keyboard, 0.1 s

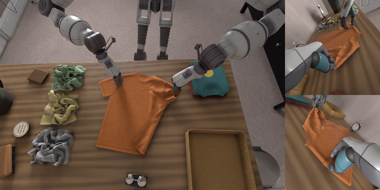R -206 839 493, 0 100 0, 50 0 -87, 26, tips 22 35 153, 30 83 154, 6 81 154. L 153 781 394, 0 100 1, 91 -1 42, 0, tips 20 -54 153, 30 -63 155, 4 -61 153. Base. Camera 1641, -5 91 41, 100 6 0

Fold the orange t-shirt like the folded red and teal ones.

L> d2 f3 w1
